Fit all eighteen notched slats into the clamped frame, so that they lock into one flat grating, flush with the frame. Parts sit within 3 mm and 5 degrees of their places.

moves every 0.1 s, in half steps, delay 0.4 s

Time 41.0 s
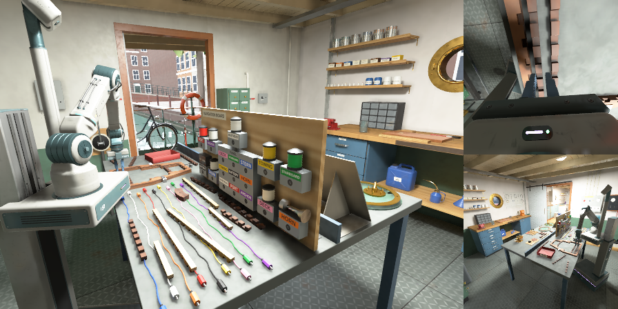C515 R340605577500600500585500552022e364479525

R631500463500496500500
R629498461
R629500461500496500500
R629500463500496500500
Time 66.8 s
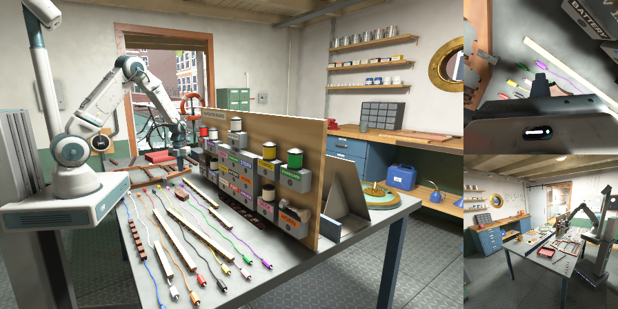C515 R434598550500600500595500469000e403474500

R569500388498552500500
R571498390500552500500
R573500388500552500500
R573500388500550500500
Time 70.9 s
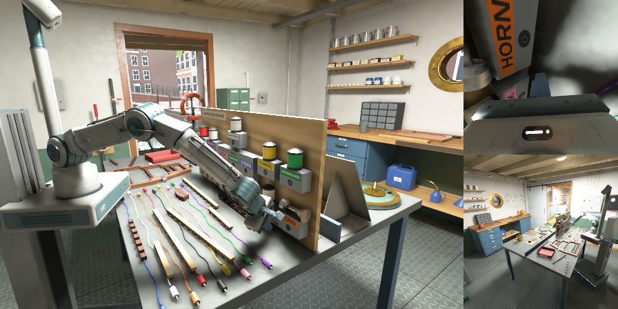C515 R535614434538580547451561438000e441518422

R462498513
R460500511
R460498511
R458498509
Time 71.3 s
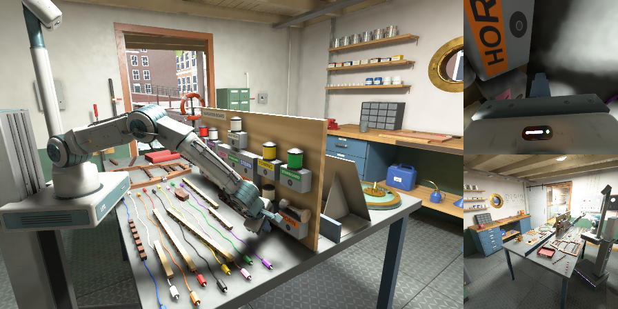C515 R534618439538579547451561438000e442520424

R460498509e484470494
R460500509
R460500511
R460500509
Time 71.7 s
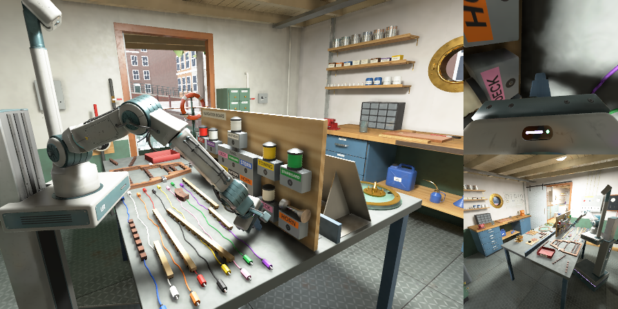C515 R527618441538579547451561438000e439513421

R460498509
R460498509
R462496509
R472488497
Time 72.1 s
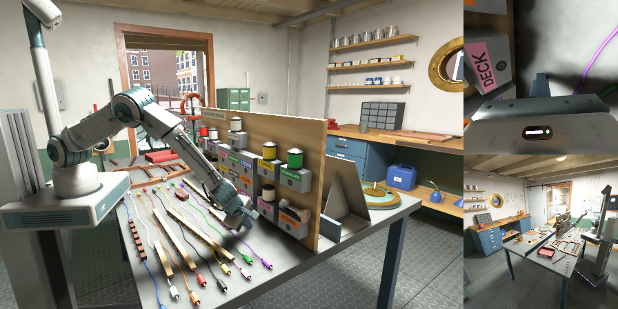C515 R517618443538580547451561438000e436508419

R484480486
R493476478
R497476478
R498482484
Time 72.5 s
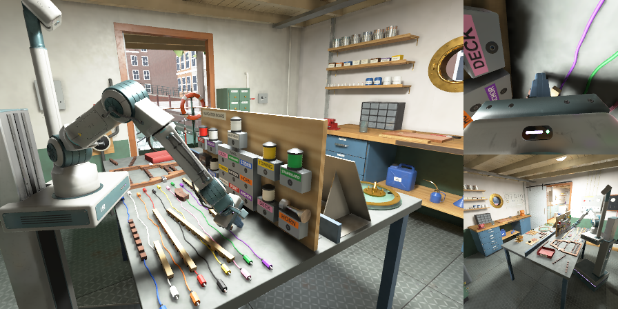C515 R510618445538580547451561438000e432504416

R500488490
hold
hold
hold
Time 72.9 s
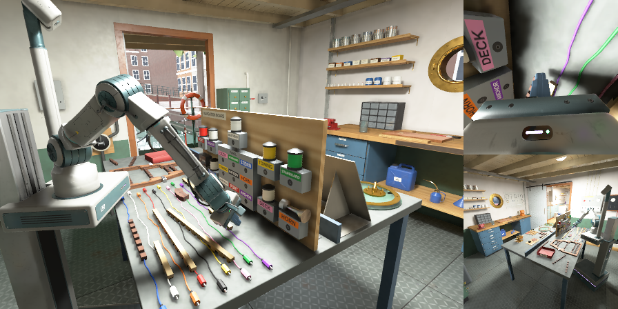C515 R508613441538580547451561438000e429500415

R500476500
R496448502500502500523
R476424511504508496500
R455420521508514492500
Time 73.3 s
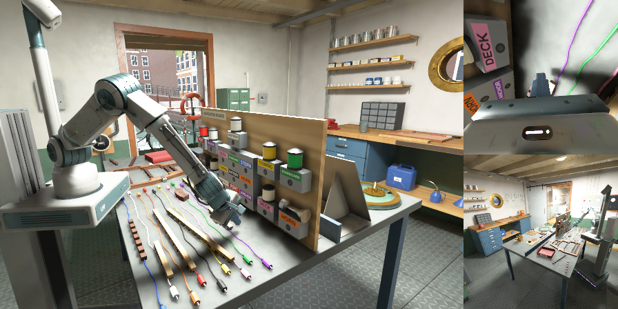C515 R508612440538580547451561438000e428499415

R459444527510514490500
R477474533512512490500
R491494540512510490500e477510461
R491496538510508490500
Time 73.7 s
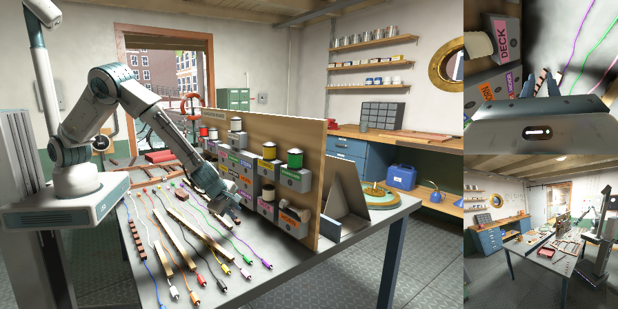C515 R505601442541578547449563441023e424492416

R487494538508508490500
R485500540510508490500
R487498540510510490500
R487492544506512494500e444672357
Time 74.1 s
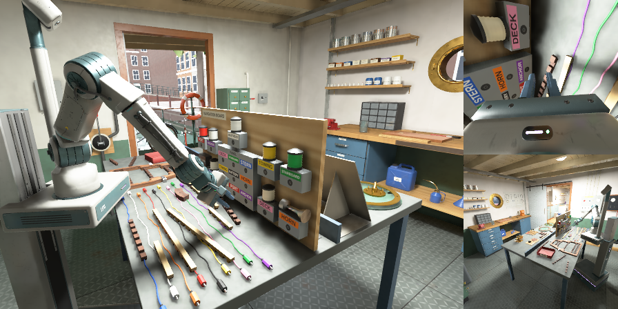C515 R500595448551571549449570450023e415487409

R487486546502514496500
R489492558498514498500
R491498558498516500500
R488502562492518514500e553522527
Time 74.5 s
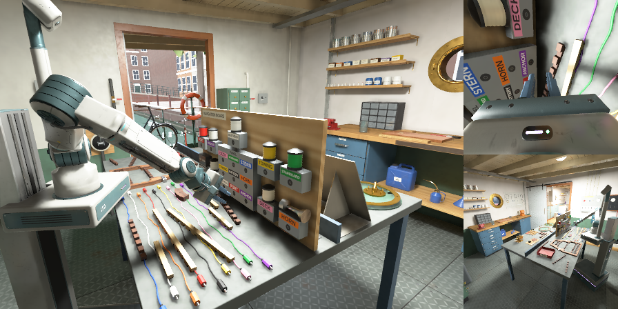C515 R497596457558565550450576458023e407502389

R484508576479520533500e592454576
R482510590471520547500e613418615
R482510588471520553500e607422631
R480508582475518549500e591448626
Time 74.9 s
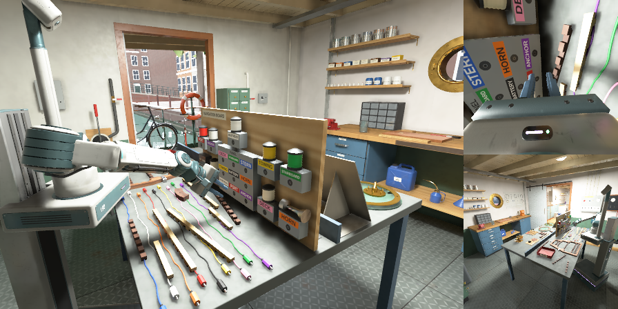C515 R494594467563565542446576464023e405528377

R476504581481516542500e575474614
R480506568487512528500e554494583
R489510544494508514500
R498514518
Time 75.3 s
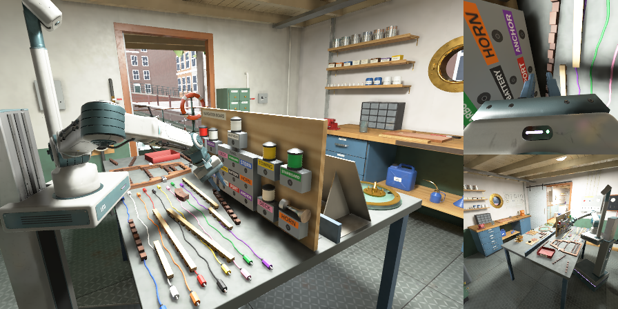C515 R491596485542588520420547462023e424516397

R502512506
R504510502
hold
hold
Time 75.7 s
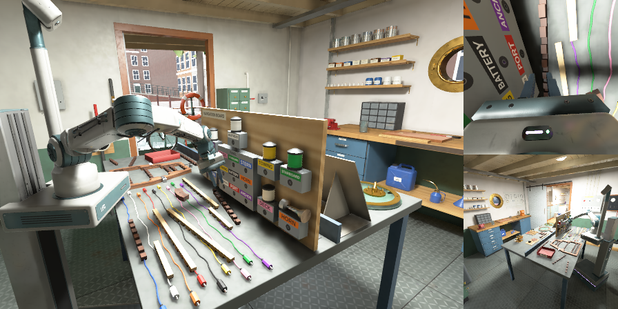C515 R487598497527596510411529465023e436513415

hold
R508510486500502500500
R517522470
R525538459
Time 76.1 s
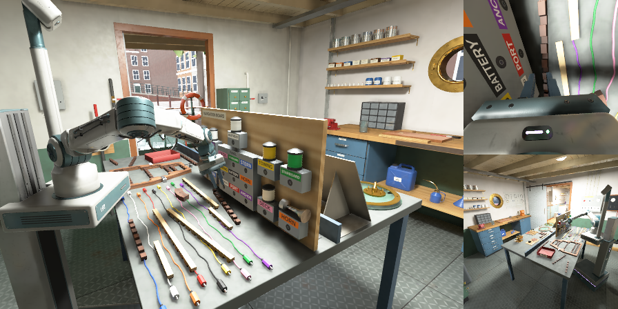C515 R488599497528596510411529465023e437514416

R527552457502502500500
R523558467e502542480
R513558478e506542488
R504546492
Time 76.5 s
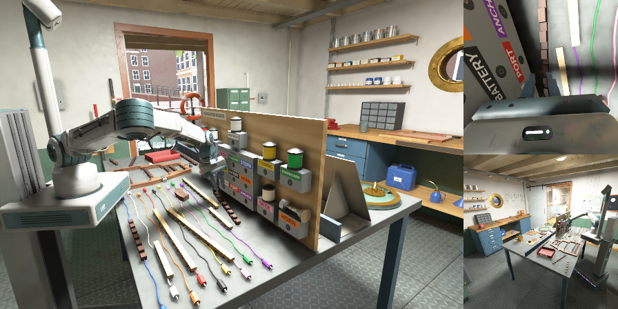C515 R490602494528596510411529466023e437516415

R500534498
R500520502
R500514500
hold
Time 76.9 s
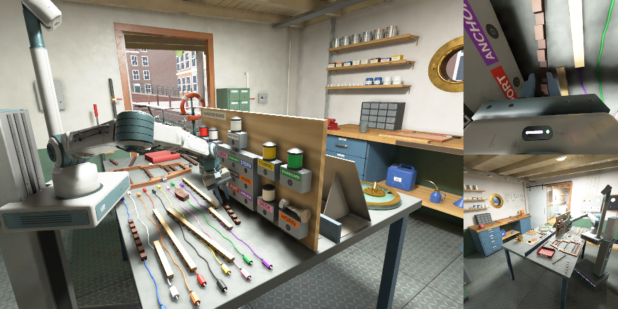C515 R494613488527596511410529467023e437523411

hold
hold
R500500500500500500477
hold
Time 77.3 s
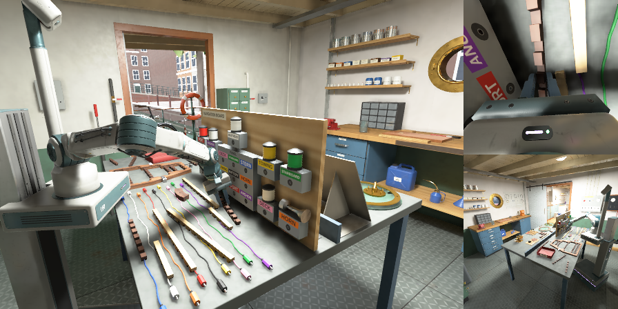C515 R494618487528596510410530467023e438526412

hold
hold
hold
hold
R500488500
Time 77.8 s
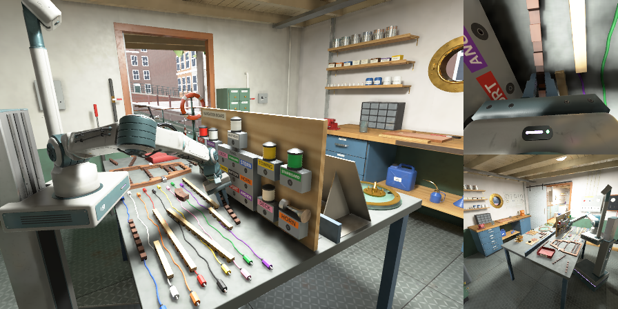C515 R494618487528595511410530467015e438526412

R500478500
R496478500
R492492500
R490498500
R488496502
R490474502e492488494
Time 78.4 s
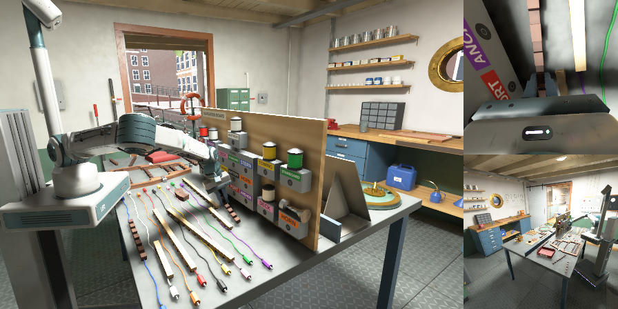C515 R494616487528596511410530467015e438525411

R490452504e490474498
R468436515498500506500e490458506
R437436534494500514500e496452520
R409458558489500526500e513466546
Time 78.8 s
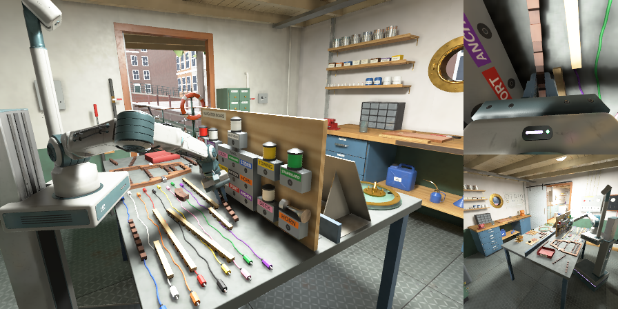C515 R492615487528596511410530467015e437523411

R392484575485500538500e530486569
R386498583487500536500e536498577
R386500585491500526500e532500575
R386500583496500514500
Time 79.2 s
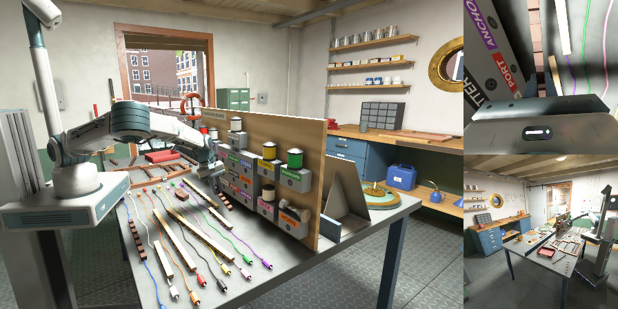C515 R487605489525596510410527467015e435516412

R388500583
R390500583
R392500579500496500500e516494580
R404500570500476500500
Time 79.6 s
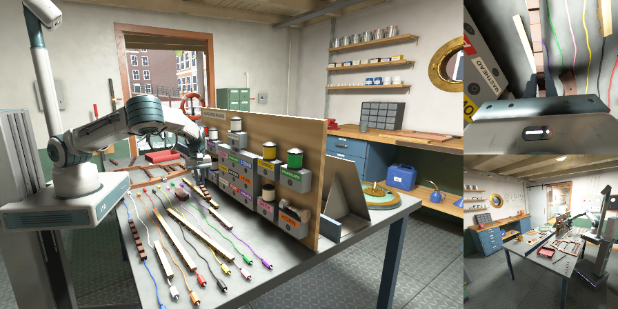C515 R463601507502600501406502466015e441513426

R420500560500456500500
R433500550502442502500
R439500547502438502500
R443500543500436500500e509518554
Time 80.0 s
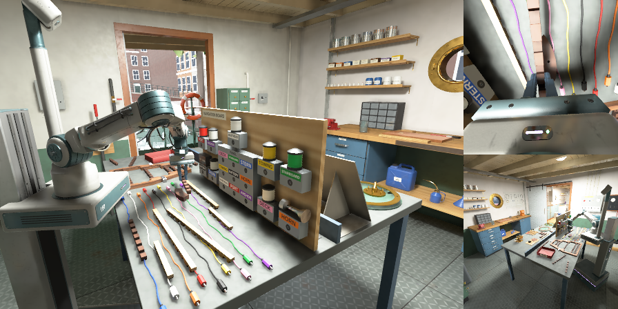C515 R440601524500600500406500465015e444511442

R443500543500436500500e507518556
R445500541500436500500e503516556
R449498539500438500500e501514554
R449498539500438500500e501518554
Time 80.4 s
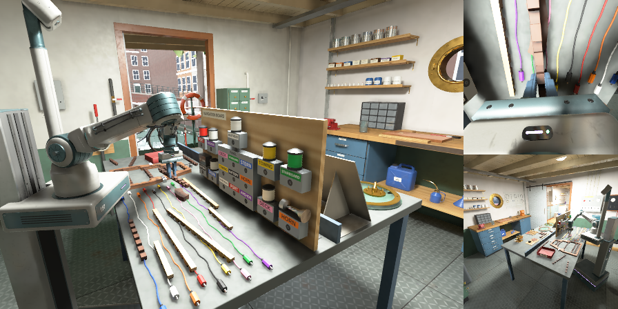C515 R425602535500600500425500433015e446512455

R453500537502442502500e499514548
R469500523500462502500e497508534
R490498508500486500500
hold
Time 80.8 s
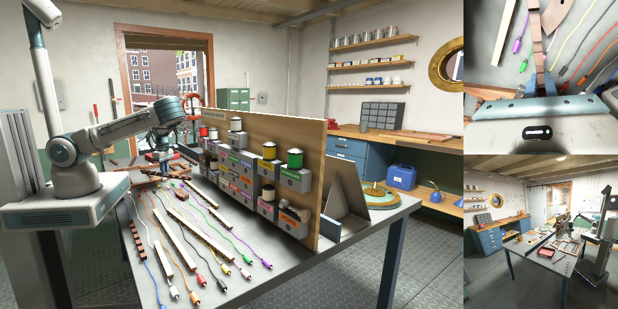C515 R413602543500600500463500407015e447515467

hold
R500500500500500500500
hold
R490500508500486500500
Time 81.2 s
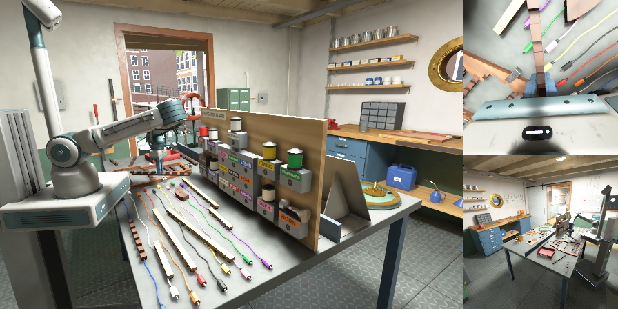C515 R407601549500600500490500401015e446517475

R471500521500462500500
R455500533500444500500
R449500537500436500500e493518554
R451498535500436500500e491520554
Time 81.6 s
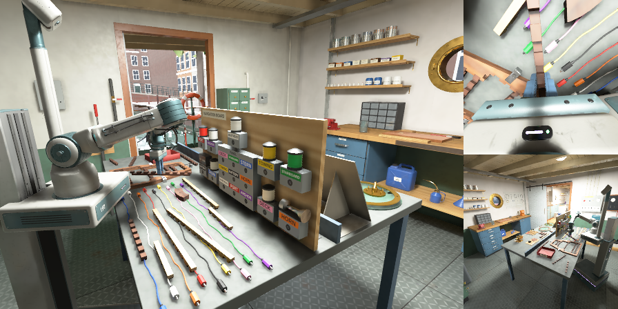C515 R407601549500600500490500401015e446517474

R453500535500436500500e489518554
R453500537502438500500e485514554
R451500537502438500500e483514554
R451498537500436502500e481518556
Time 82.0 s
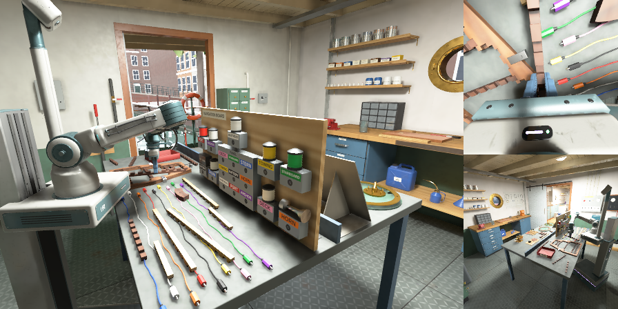C515 R398602555500600500530500405015e445519483

R451498537500436502500
R451500537500436500500
R451500537502438500500
R449500537502438500500e473514551
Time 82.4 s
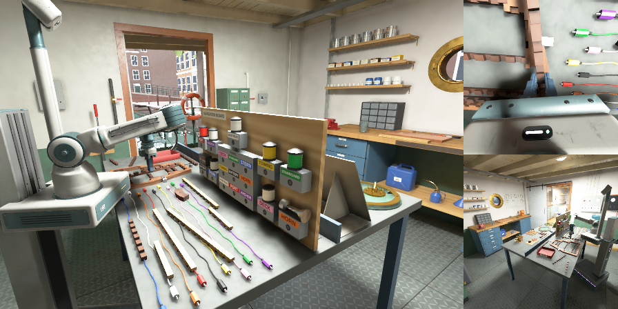C515 R388602562500600500569500427015e442523494

R449500539500436500500e471520553
R447500541500436500500e467518555
R445498541500436500500e463514555
R443498541502438500500e459516555
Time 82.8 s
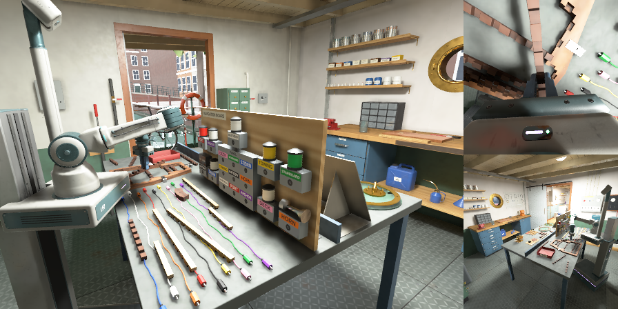C515 R377602570500600500594500465015e437525506

R441500545502438500500
R445504543500442500500
R453512537500448500500
R467522525502462500500
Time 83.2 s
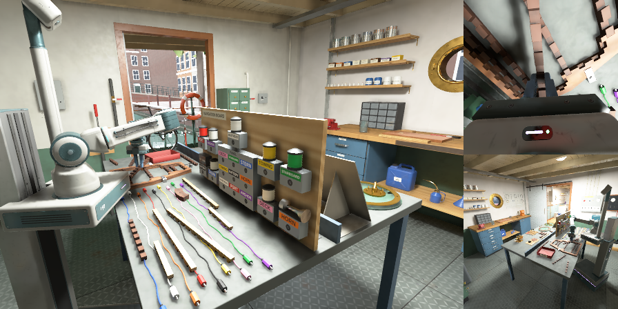C515 R368602577500600500600500504015e429529517

R484530512502482500500
R496528502
R500520498500500500500
R500510498
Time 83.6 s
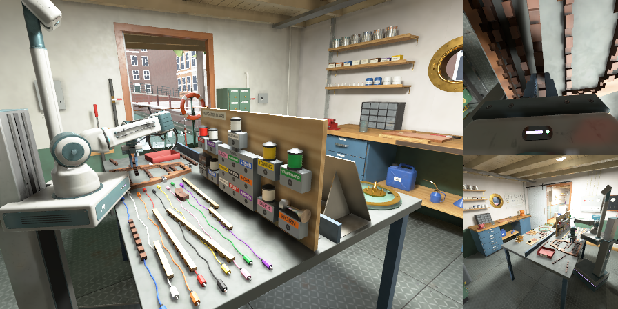C515 R355603587500600500588500548015e420532527

R500506500
hold
hold
hold
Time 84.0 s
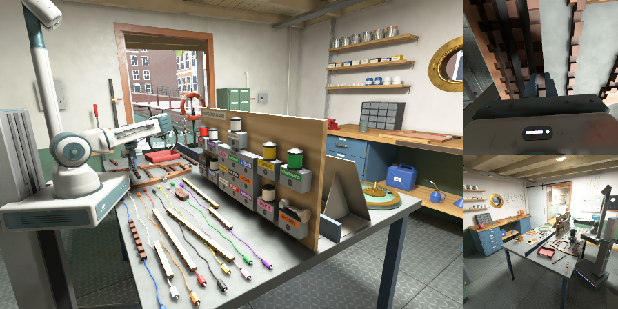C515 R354608587500600500586500552015e418535529

R500500498
R500506500
R500510500
R500510500
R500508500
R500510500e502514500
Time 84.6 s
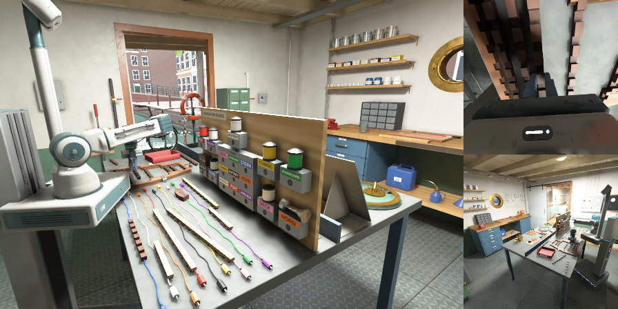C515 R354609587500600500586500552015e418535529

R500510500
R502510500
R502510500
R500510500
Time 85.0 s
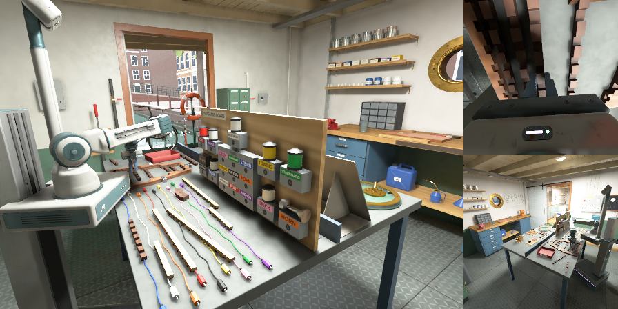C515 R354611587500600500586500552015e418536530

R500510500
R500510500
R500510498
R500510498
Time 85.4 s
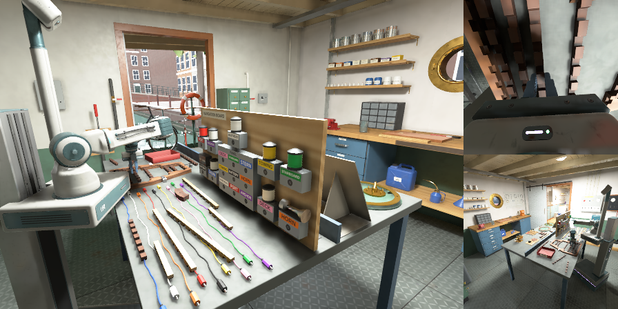C515 R355613588500600500586500552015e418538530

R500510500
R500510500
R500510500
R500510500
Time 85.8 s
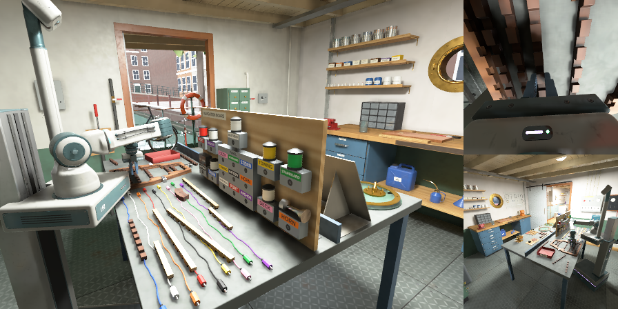C515 R354615588500600500586500552015e418539530

R500510500
R500512500
R500500500
hold
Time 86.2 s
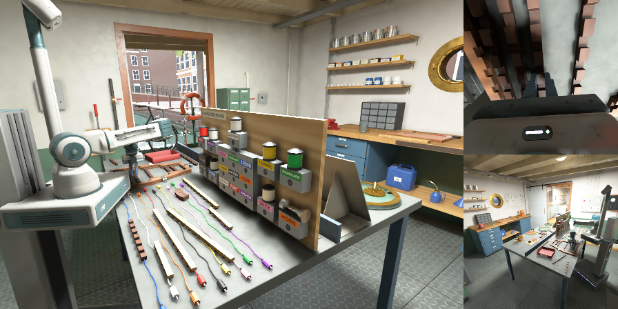C515 R354618588500600500586500552015e418540530

hold
hold
hold
hold
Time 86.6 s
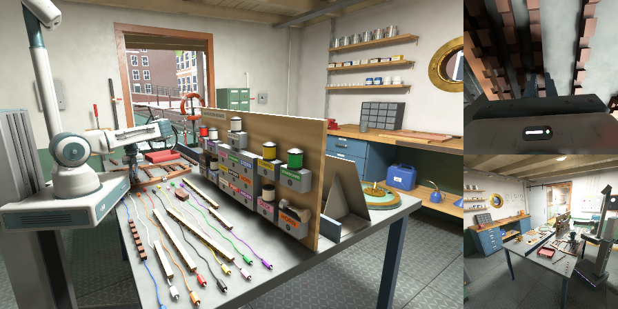C515 R354618588501600500586499552015e418540530

R500500500500500500510
R502500500500500500508
hold
hold
hold
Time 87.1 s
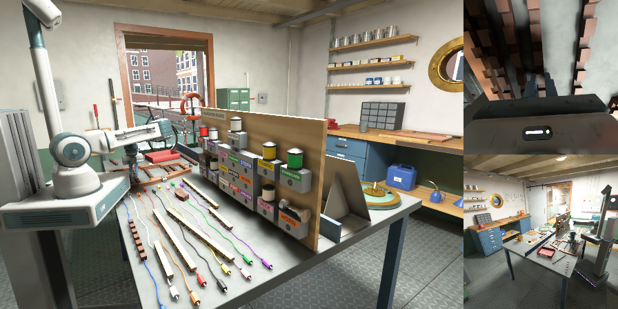C515 R354618588500600500586500552015e418540530

R500482498
R500458498
R500426500
R500400500e502448490
R502386500e502446488
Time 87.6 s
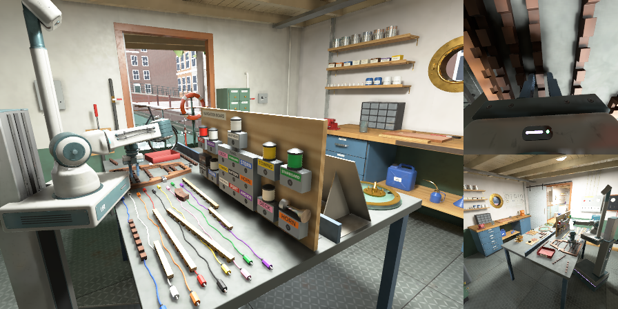C515 R355619588500600500586500552025e418540530

R504388498
R508404498500502500500
R512426496
R510456498
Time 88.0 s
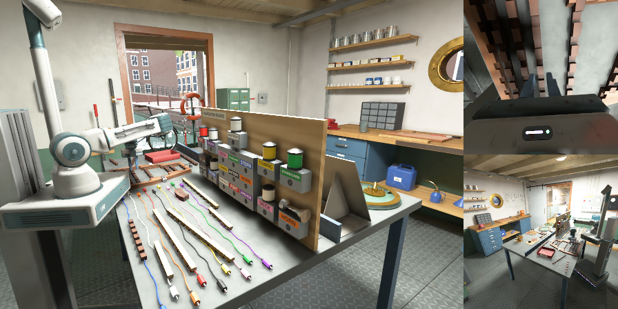C515 R355605588500600500586500552023e418533529

R506482498
R500496500
hold
hold
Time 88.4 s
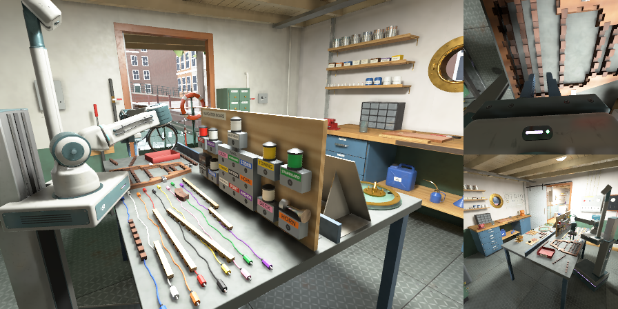C515 R356586587500600501586500551023e419522526

R498502500
R496504504502502498500
R494508510508502496500
R490512518516502492500e486478504
R485514524522502491500e480464504
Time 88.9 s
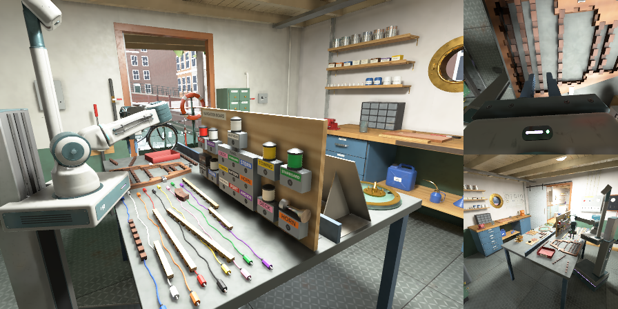C515 R357582587500600500586500551023e419521525

R481516530526502489500e472452503
R477516531530500489500e466446503
R475516533534498491500e460440501
R471514531538494493500e458434497
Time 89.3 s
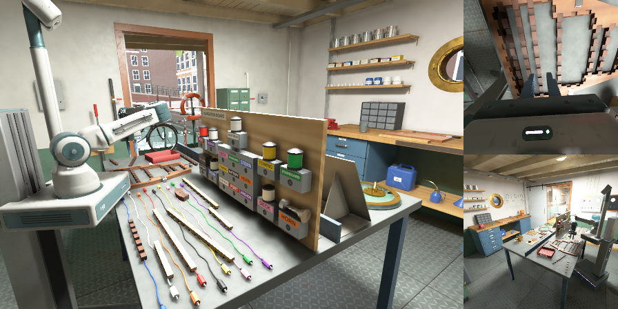C515 R355584589503600506587495550023e418519526

R467512527538490497500e450430495
R463510521536484501500e446426491
R462508515532482507500e440426487
R458504509528480513500e438428482
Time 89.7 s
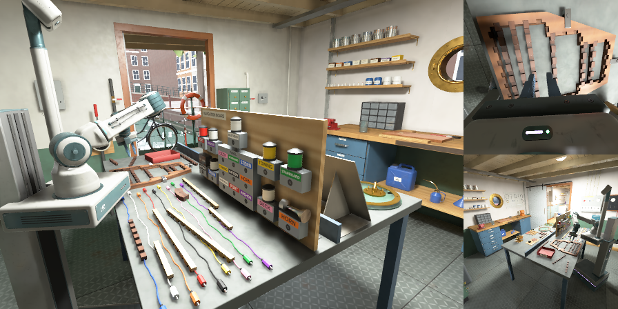C515 R351587596510596527586478547023e411508527

R456502507522478519500e436434482
R454500505515478524500e436442484
R454500503507480528500e438452486
R456498501497480530500e438462490
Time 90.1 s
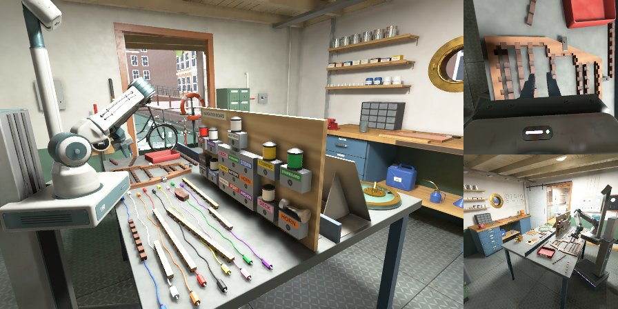C515 R344590601506586551581466547023e399494525

R462498499487482530500e440470495
R472500495479486523500
R486504486472488515500e446484499
R505502478466492507500e448486497
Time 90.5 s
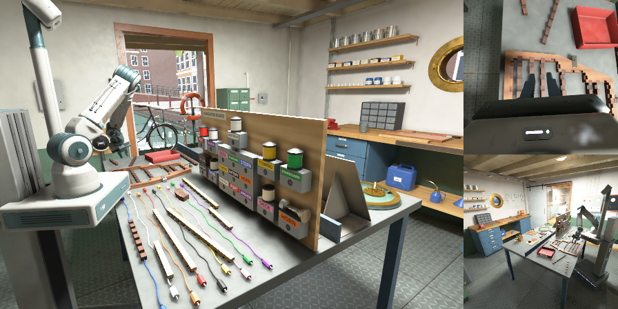C515 R335590602488579560578470554023e386482522

R527502471460498499500e452486495
R543498467460502491500e456486495
R555494465460506483500e458488495
R563490466463510477500e462488493
